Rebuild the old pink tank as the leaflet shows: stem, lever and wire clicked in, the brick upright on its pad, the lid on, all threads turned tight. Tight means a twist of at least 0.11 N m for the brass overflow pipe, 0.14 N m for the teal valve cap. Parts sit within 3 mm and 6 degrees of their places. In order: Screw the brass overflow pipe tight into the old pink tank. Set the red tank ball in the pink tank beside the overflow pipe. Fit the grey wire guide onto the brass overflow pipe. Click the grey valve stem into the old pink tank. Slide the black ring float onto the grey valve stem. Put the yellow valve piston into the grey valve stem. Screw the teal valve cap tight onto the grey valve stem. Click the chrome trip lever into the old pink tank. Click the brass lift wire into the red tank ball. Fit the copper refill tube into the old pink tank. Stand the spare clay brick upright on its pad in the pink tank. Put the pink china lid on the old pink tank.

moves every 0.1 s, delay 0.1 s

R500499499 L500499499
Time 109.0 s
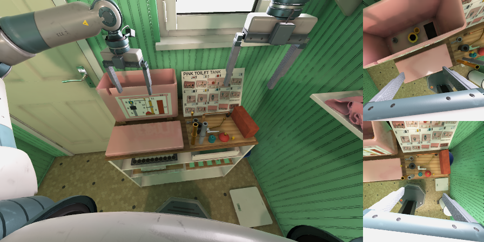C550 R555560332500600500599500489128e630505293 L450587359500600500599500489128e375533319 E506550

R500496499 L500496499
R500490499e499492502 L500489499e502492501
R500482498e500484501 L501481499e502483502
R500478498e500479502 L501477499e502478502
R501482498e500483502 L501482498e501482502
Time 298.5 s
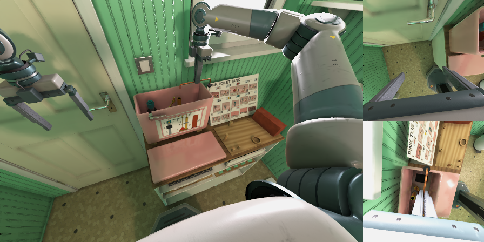C548 R515586390500600500533500406004e589526349 L397589322500600500594500534128e348534254 E480548

R422492494e430491514
R425496494e431495511
R432501495
R447508495
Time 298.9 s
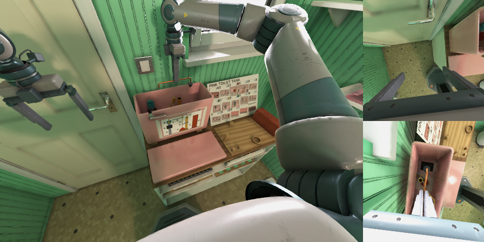C548 R492584389500600500533500406004e572523353 L398589322500600500594500534128e348534254 E480548

R463516496
R481526498
R493534499
R500534500
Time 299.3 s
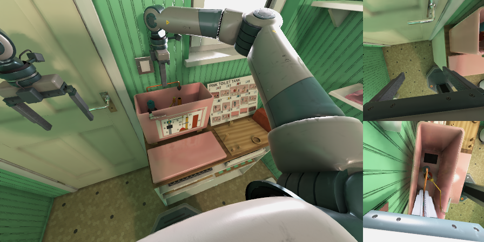C548 R479592388500600500533500406004e558527355 L398589322500600500594500534128e348534254 E480548

R502529499
R502517499
hold
hold
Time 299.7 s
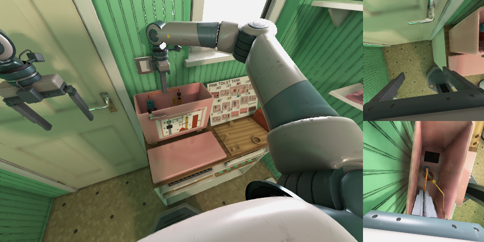C548 R479601388500600500533500406004e558531356 L398589322500600500594500534128e348534253 E480548

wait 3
R502499499
R503499500
hold
hold
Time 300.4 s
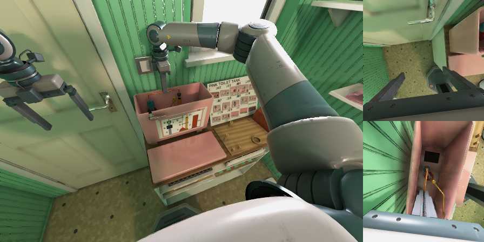C548 R479600388500600500533500406004e559531356 L398589322500600500594500534128e348534254 E480548

hold
hold
R501501499
R501504499500500499500
R501506499
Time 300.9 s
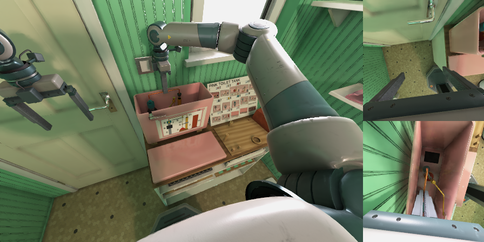C548 R479601388500600500533500406004e559532356 L398589322500600500594500534128e348534254 E480548

R501506499
R501506499500500499500
R501505499
R501505499
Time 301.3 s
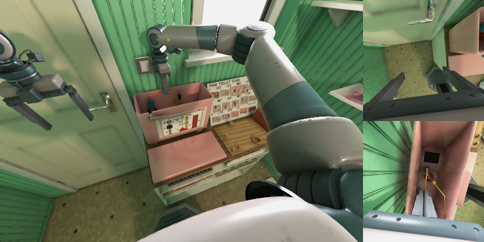C548 R479603388501600500533500406004e558533356 L398589322500600500594500534128e348534254 E480548

R501505499
R501506499
R501506499
R501505499
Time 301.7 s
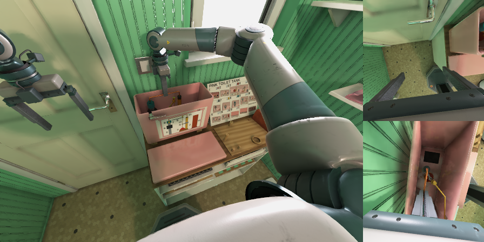C548 R479606388502600500533499406004e558534356 L398589322500600500594500534128e348534254 E480548

R501505499
R501505499
R501505499
R501504499
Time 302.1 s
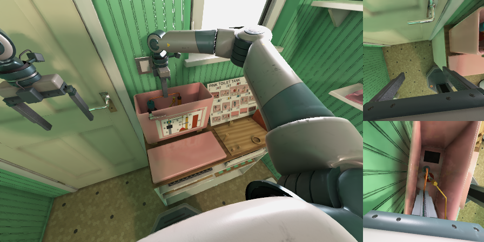C548 R479608388502600500533500406004e558535357 L398589322500600500594500534128e348534254 E480548

R502503499
hold
hold
R501499499500500500500
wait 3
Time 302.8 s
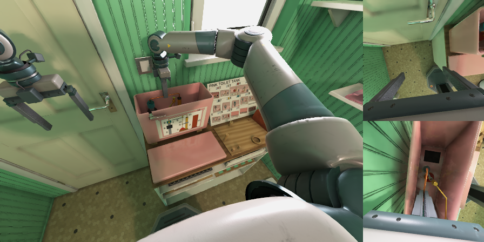C548 R479608388501600500533500406004e558535357 L398589322500600500594500534128e348534254 E480548

R501499499500500500519
hold
hold
hold
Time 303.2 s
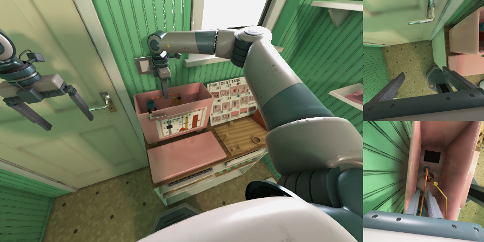C548 R479608388501600500533500406023e558535357 L398589322500600500594500534128e348534254 E480548

R501498499
R501490499
R501478499500501501500
R500460499499504503500
R500446499499508507500
R504443498499511509500
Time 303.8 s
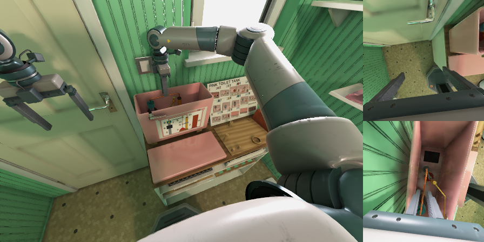C548 R479602388500600500532500405023e558533356 L398589322500600500594500534128e348534253 E480548

R511450497499512511540
R528466495500514512540
R545481494502515514540
R562498492504516515518e591510482
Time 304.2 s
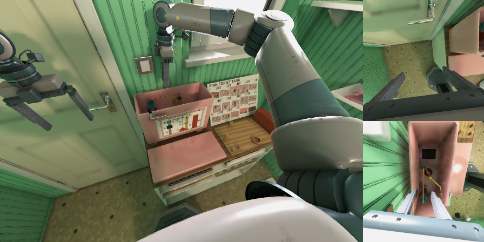C548 R482585388488599500518502402064e569526354 L398589322500600500594500534128e348534254 E480548

R571509491506516515500
R575518491506515514500
R574523491506514513500
R573526491505514512500
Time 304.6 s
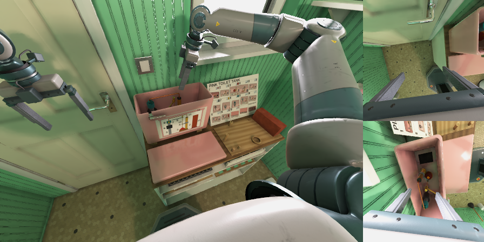C548 R507587385470595512496511401082e609534342 L397589322500600500594500534128e348534254 E480548

R572527491506513512500
R573527491506513512500
R574526491506513512500
R574526491506514512500
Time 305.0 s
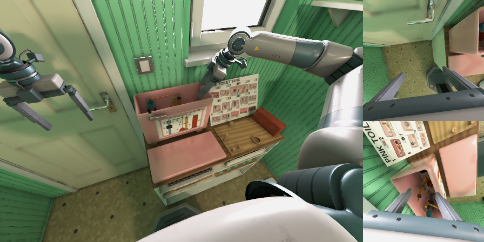C548 R532597383459588525478517404082e637547321 L397589322500600500594500534128e348534254 E480548

R574526491506514512500
R574526491507513512500
R574525491507513512500
R574525492507513512500e532513420 Le501501503
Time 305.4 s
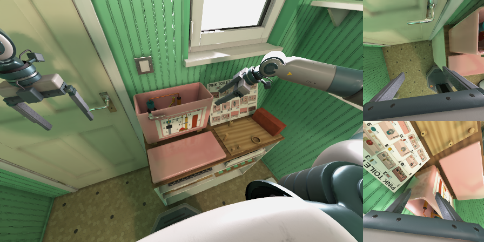C548 R558606380452579538460519410082e655554293 L397589322500600500594500534128e347534254 E480548

R574525492506514512500e524513424
R574525492506514512500
R575526491506514512500
R575525491507514512500
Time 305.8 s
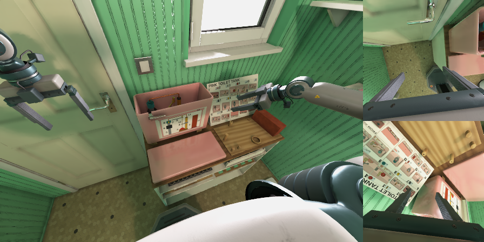C548 R584616378448568552443518420082e662558267 L397589322500600500594500534128e347534254 E480548

R576525492507514512500e503524445
R577524492507514512500e499537446
R577524492507514512500e493552451
R577525491507514511500e488559456
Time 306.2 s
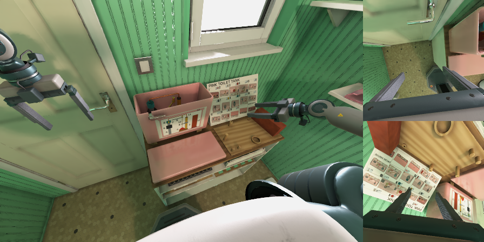C548 R610624375449556566428514432082e662569248 L397589322500600500594500534128e347534255 E480548

R575526491507514511500
R575526491507514512500
R575525491507514512500
R570523491506513511500
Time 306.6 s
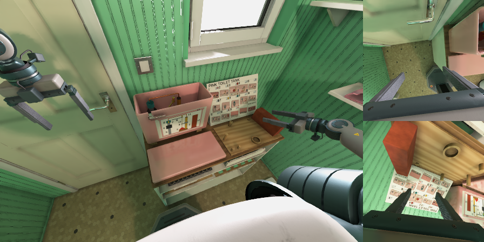C548 R634632373453544576418509444082e658586238 L397589323500600500594500534128e347534255 E480548

R564521492506512510500
R550516493504509508500
R536511495503507505500
R520505497
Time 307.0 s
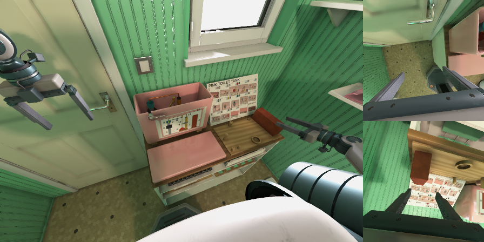C548 R658641370459532586410501457082e650603237 L397589323500600500594500534128e347534255 E480548

hold
R503499498500501500500
hold
R500499499
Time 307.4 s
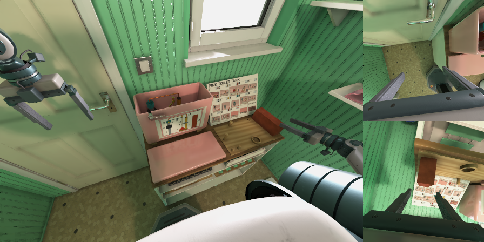C548 R662642370461531587409500459082e650604237 L397589323500600500594500534128e347534255 E480548

R499500499
R497508502
R496519506
R493533510
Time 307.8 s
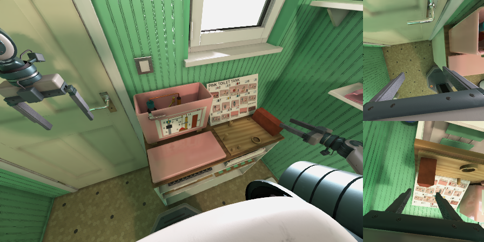C548 R661643371461531587409500459082e649605238 L397589323500600500594500534128e347534255 E480548

R491542514e485529524
R490541516500499500500
R490534517
R491523516
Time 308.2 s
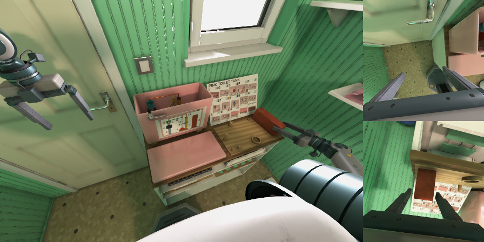C548 R659657376461530587409500459082e644615247 L397589323500600500594500534128e347534255 E480548

R492516515
R494508510
hold
hold
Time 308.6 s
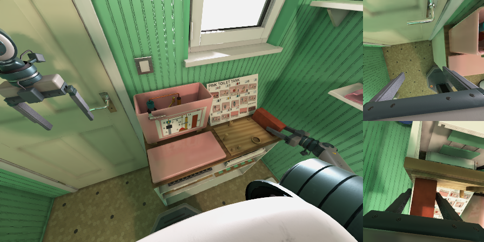C548 R656663380460530587409500458082e643617251 L397589322500600500594500534128e347534255 E480548

R500499499500500500460
R500499499500500500460
R500499499500500500460
R499498499500500500490
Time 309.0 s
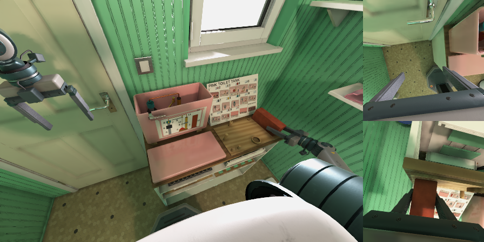C548 R656663381460531587409500458056e643617252 L397589322500600500594500534128e347534255 E480548

R499498499500500499490
R500494499497500498490
R500489498493500496500
R501481497487500493500
R502474496482500491500
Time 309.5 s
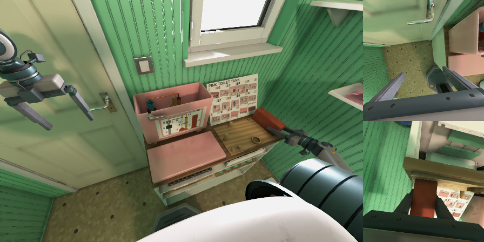C548 R656662381461534585409500458057e646612250 L397589322500600500594500534128e347534254 E480548

R501471495479499490500
R500470496479498489500e535417514
R499468497480497489500
R498468497481496489500
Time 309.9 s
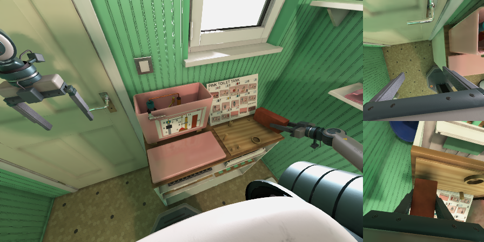C548 R657655380466556576409500459057e657590251 L397589322500600500594500534128e347534254 E480548

R497469499482495488500
R495470501483494488500
R495471502484493488500
R497471502485493488500
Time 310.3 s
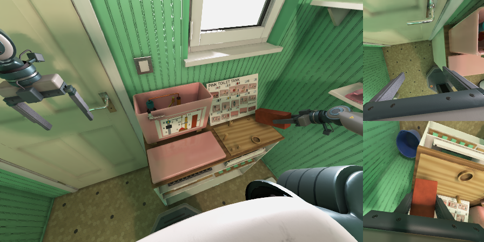C548 R656647379473578557411502454057e662566261 L397589322500600500594500534128e347534254 E480548

R497471504486493488500
R497470505487492488500
R497470507488492488500
R496470507488491488500
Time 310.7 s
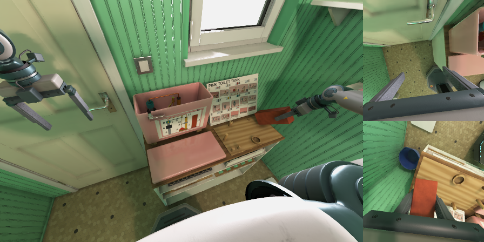C548 R655640380484593532417505444057e659557276 L397589322500600500594500534128e346534253 E480548

R496470507488490489500
R496471507488490489500
R497471507488490489500
R497472507488490488500
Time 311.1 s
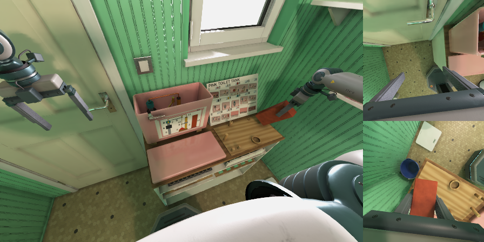C548 R655634382495599514424506435057e656555287 L397589322500600500594500534128e346534253 E480548

R497471507487490488500
R496471507487490488500e477493543
R497472507487490488500e476491542
R497473507488491489500e476489539
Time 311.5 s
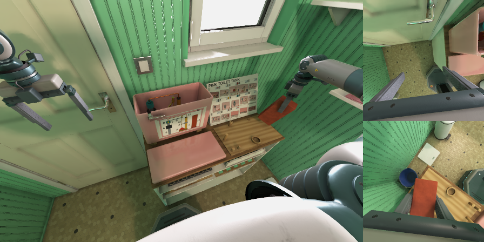C548 R654627385512599494434503425057e648553305 L397589322500600500594500534128e346534253 E480548

R498476505490492491500e479489531
R498478503493494493500e483490525
R499483500496497496500
hold
